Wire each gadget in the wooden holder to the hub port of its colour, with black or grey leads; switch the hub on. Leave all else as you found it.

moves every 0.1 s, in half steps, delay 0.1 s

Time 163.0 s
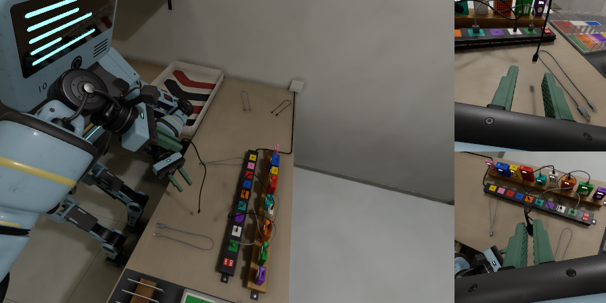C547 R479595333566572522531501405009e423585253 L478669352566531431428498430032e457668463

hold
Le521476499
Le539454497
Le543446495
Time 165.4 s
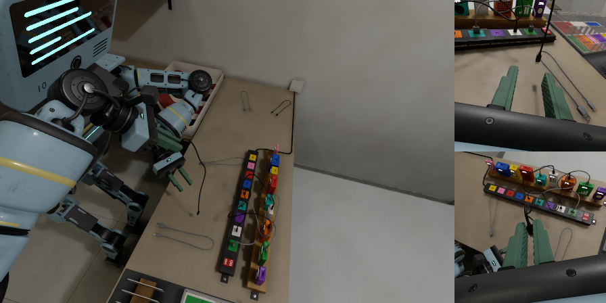C547 R479595333566572522531501405009e423585253 L477669352566531432429497430032e482621447

R500500504 L497510496504494502500
R502500505 L496512498504494502500
R502500505 L497510496504494502500e503504477
R502500505 L497510496504494502500
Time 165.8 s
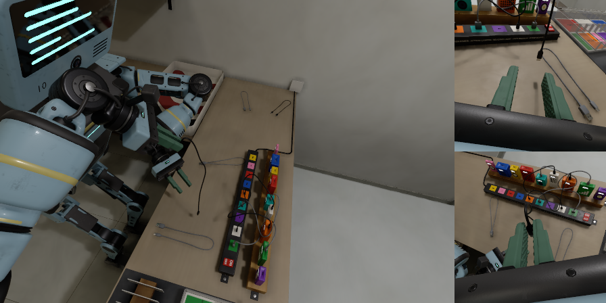C547 R480595335566572522531501405009e424585254 L477671351569534436432498427032e482623443

R500500504498502499500 L497510496504494504500
R500500504 L497512496504492504500
R502500505 L497510496504492502500
R503500504 L496512496504494502500
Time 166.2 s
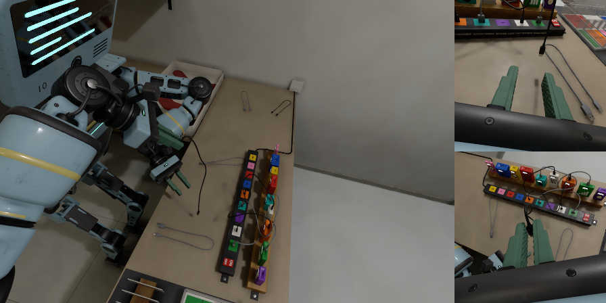C547 R480595336567572521530500405009e424584255 L476674350571538441436499423032e483625438

R501504503 L497510496503494504500
R501514503 L496510498503494504500
R501524503 L497510496504494502500
R499534502 L497510496504494502500
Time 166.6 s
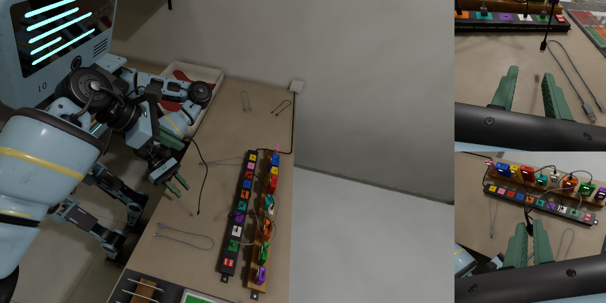C547 R480597336567572521530500405009e425585255 L476676350573541445440499420032e482627435

R500540500 L497510496504494502500
R500538500 L496508498
R500532500 L496506498501496503500
R500528500 L498504499501496503500
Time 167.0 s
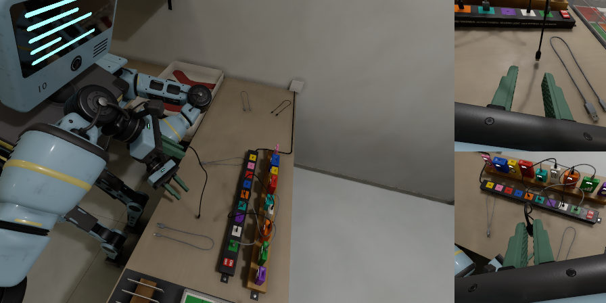C547 R480605336567572521530500405009e426589254 L475678349574543448443500418032e482629432

R498524499 L499504497502496501500
R500516500
R500510500 L500502500
R500506500
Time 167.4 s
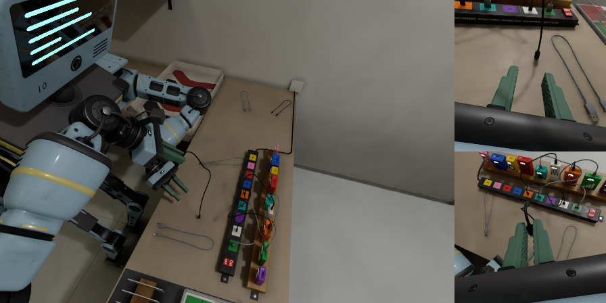C547 R480609336567572521530500405009e426591253 L475679349575543450444500417032e482630431

hold
hold
hold
L510508489500502504500
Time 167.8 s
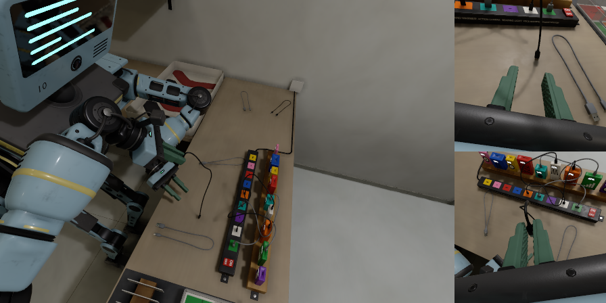C547 R480610336567572521530500405009e426592253 L475679349575543450444500417032e482630431

L523516476497504510500
L539524462495508515500
L549532451495510518500
L548528453495508515500e502492501
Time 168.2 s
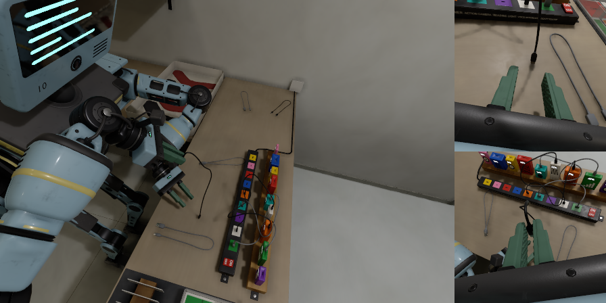C547 R480610336567572521530500405009e426592253 L483684341568549445441492420032e482629433

Re497494501 L542524461496506512500
L533518470
L526514475
L517510484
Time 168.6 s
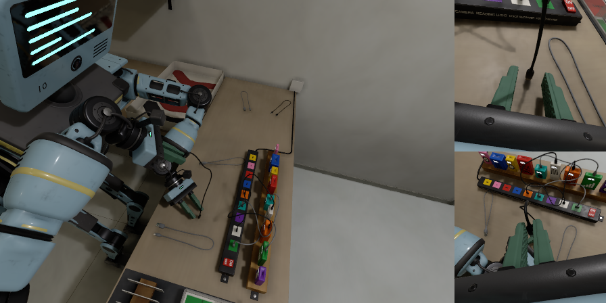C547 R480610336567572521530500405009e426591253 L491688334564551442439488422032e482629431

L511506492
L506502496
hold
hold
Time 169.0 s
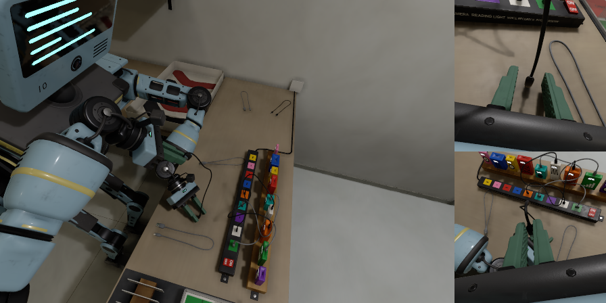C547 R480610336567572521530500405009e426591253 L492689333564551442439488422032e482630430

L500500500500500500468
hold
hold
hold
hold
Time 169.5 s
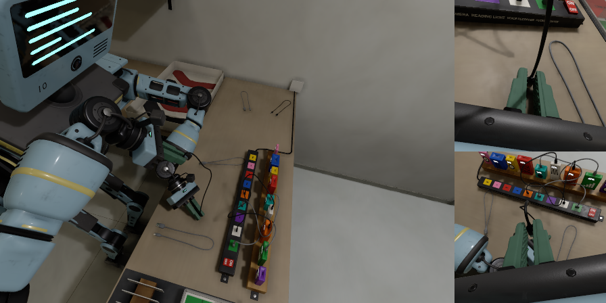C547 R480610336567572521530500405009e426591253 L492689333564551442439488422010e482630430

hold
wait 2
R504508496501502498500 L502488501500498500500
R513516488500504496500 L505474503501496498500
R523530476499508493500 L512456504501494498500
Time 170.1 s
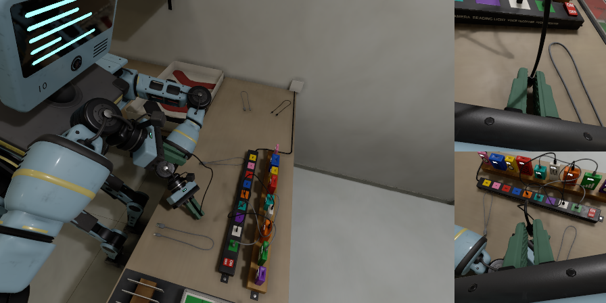C547 R481611335568571520529499404009e425592252 L493686333565551443440488421009e482628430

R532542467501514489500 L518442505501490498500
R539550459500516487500 L523440507504486497500
R544554453501518485500 L527448509504484496500
R547558450502520483500 L530460511504484496500
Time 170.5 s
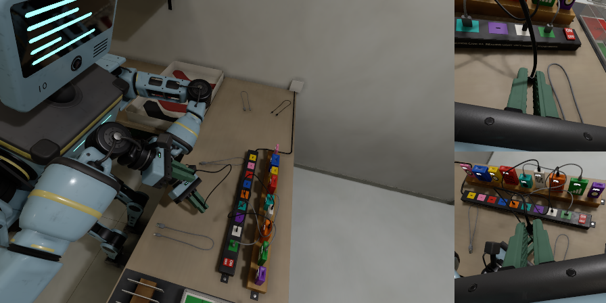C547 R490622326576564512517498401009e424600248 L497674335571551451447491416009e483620430

R549560446500520482500 L534472513504482496500e501476489
R549560446500520482500 L534478513503482495500e500480487
R550562445500522482500 L532480512503482495500
R550562445500522482500 L532478512503482495500
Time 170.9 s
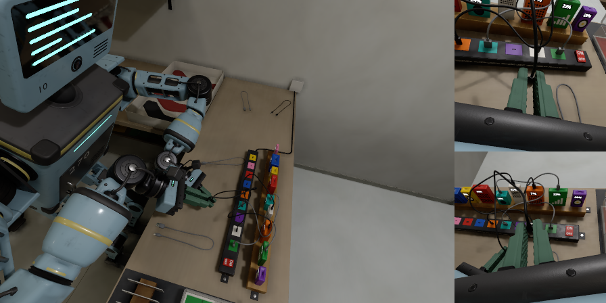C547 R501635314585553499501497400009e423612245 L505668337578549462459495409009e483616427

R548560448500520482500 L529480510504482496500
R547564450500520482500e500544500 L522484509504484497500
R545566451500518482500 L517484506502488496500
R540562455499516484500 L513484506502488496500
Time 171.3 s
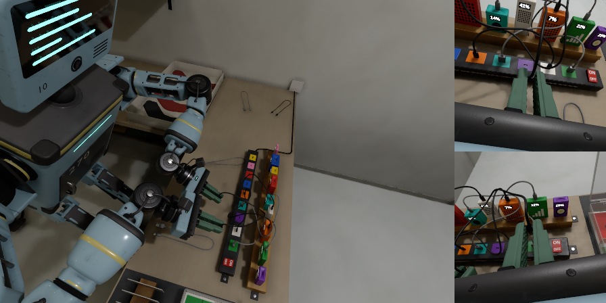C547 R512649303590542486485498401009e423622245 L510665339583548472470498405009e483614425

R536560460500516487500 L511484505504488497500
R527542469501512489500 L507488504503492499500
R516526481501508494500 L505494503501496498500
R506512492
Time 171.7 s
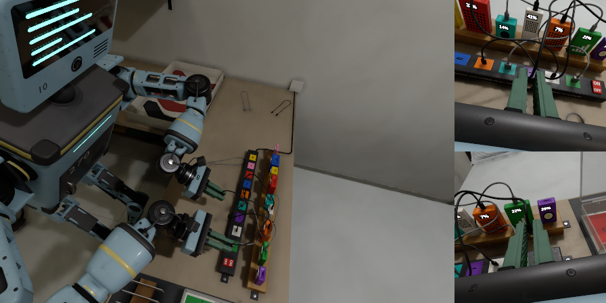C547 R518659296591535478476500403009e423630247 L512662340586547479476500403009e483613423

R501504498
R501500498
hold
R503500499
R513502493496500503500
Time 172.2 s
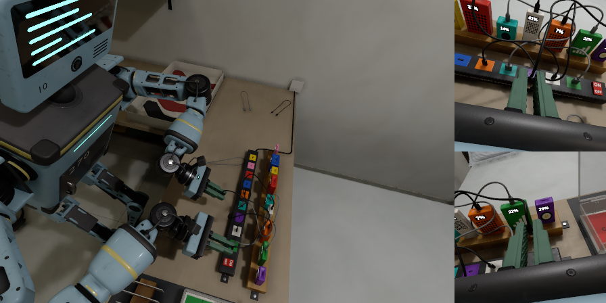C547 R518660296591535477476500403009e423630247 L512662340586547479476500403009e483613423

R524504483493500505500
R543506472488502510500
R559508463484502514500
R564508458484500514500
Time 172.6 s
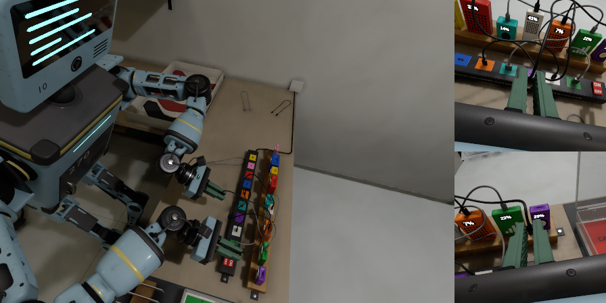C547 R528661290588539473475490404009e427628250 L512662340586547479476500403009e483613423

R559508463485500512500
R548510471488502510500
R533510483
R520510492497500501500
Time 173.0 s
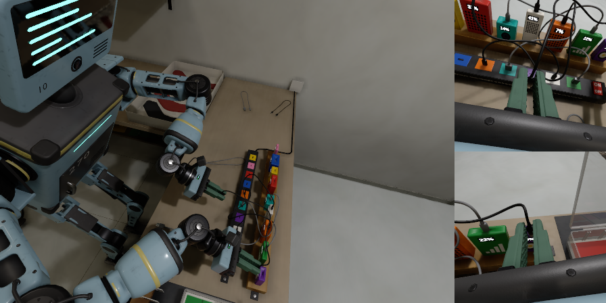C547 R538663284585543469476480405009e431626254 L512662340586547479476500403009e483613423

R512508495
R508508497
R508508497
R507508499
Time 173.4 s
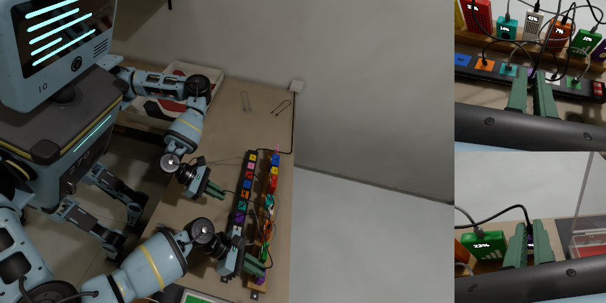C547 R541665283585542469476480405009e432627255 L512662340586547479476500403009e483613423

R507508499501500503500
R507510499502500505500
R510510498503500508500e507490508
R513510497503500508500e509488509
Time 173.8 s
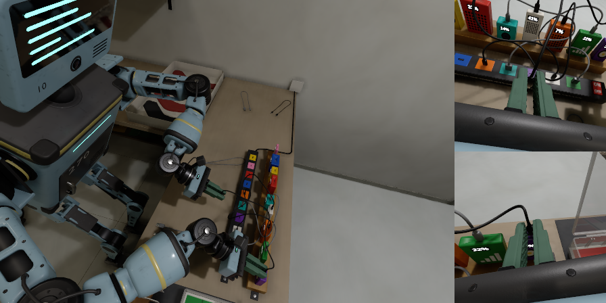C547 R542665282584545469476480405009e433626257 L512662340586547479476500403009e483613423

R513510497503500508500
R508508497501500507500
R508508497
R501508503498498495500
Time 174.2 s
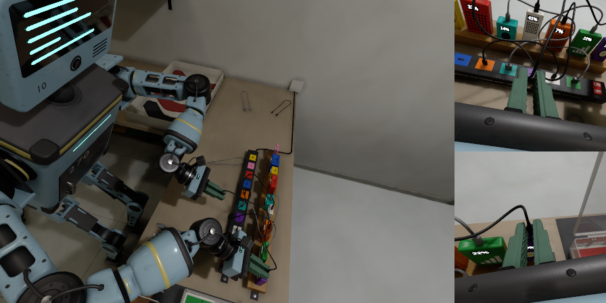C547 R543665282582549469477479405009e435624258 L511662340586547479476500403009e483613423

R496508509496498487500
R492508512493498487500
R492508516493498492500
R496506516495498497500
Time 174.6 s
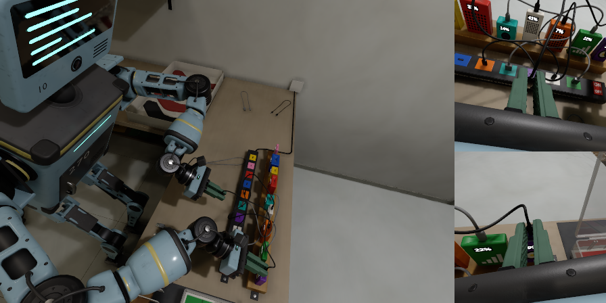C547 R542665284586539468476476406009e434627257 L512662340586547479476500403009e483613423

R501506516496498500500
R503508513495500502500
R502508510
R501508507511498501500
